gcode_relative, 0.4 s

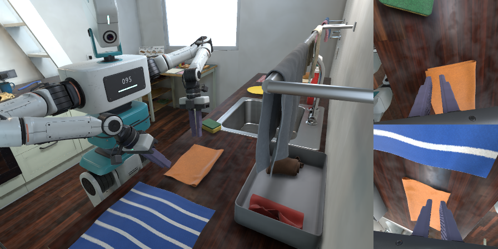R 376 -88 974, 25 54 -80, -95 -1 -30, 18. L 363 160 973, 16 -18 -97, 99 4 16, 18. Base. Camera 823 -566 1444, -52 73 -44, 83 55 -6

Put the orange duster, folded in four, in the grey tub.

T1 G91 G1 X21.6 Y-32.7 Z20.1 A3.8 B4.5 C-9.6 S30.7
T2 G91 G1 X27.0 Y-33.5 Z13.8 A7.1 B5.8 C1.1 S32.0
